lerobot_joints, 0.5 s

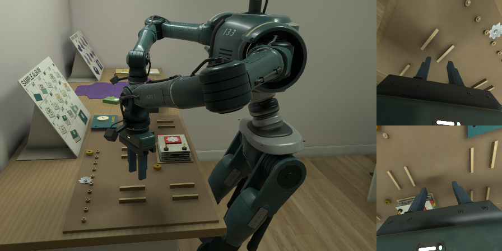R joints 94 40 -108 117 -94 74 -102, 384 -136 98, 0 1 -100, -3 -100 -1, 62. L joints 91 55 -109 115 82 -72 90, 400 229 73, 1 -1 -100, 48 -87 1, 40. Torso joints 400. Base. Camera 414 1057 527, -17 -92 -36, -99 17 3
{"right_j1.pos": 94.0, "right_j2.pos": 40.2, "right_j3.pos": -108.2, "right_j4.pos": 116.9, "right_j5.pos": -94.3, "right_j6.pos": 74.3, "right_j7.pos": -101.6, "right_grip.pos": 56, "left_j1.pos": 90.5, "left_j2.pos": 55.1, "left_j3.pos": -109.0, "left_j4.pos": 115.2, "left_j5.pos": 82.2, "left_j6.pos": -72.5, "left_j7.pos": 90.2, "left_grip.pos": 37, "t1.pos": 400.3, "forward.pos": 0.0, "left.pos": 0.0, "turn_left.pos": 0.0}

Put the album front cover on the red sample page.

{"right_j1.pos": 92.6, "right_j2.pos": 49.0, "right_j3.pos": -108.5, "right_j4.pos": 101.6, "right_j5.pos": -91.7, "right_j6.pos": 73.2, "right_j7.pos": -125.9, "right_grip.pos": 56, "left_j1.pos": 90.3, "left_j2.pos": 55.0, "left_j3.pos": -109.1, "left_j4.pos": 115.0, "left_j5.pos": 81.9, "left_j6.pos": -72.2, "left_j7.pos": 90.2, "left_grip.pos": 37, "t1.pos": 403.5, "forward.pos": 0.1, "left.pos": 0.0, "turn_left.pos": 0.0}
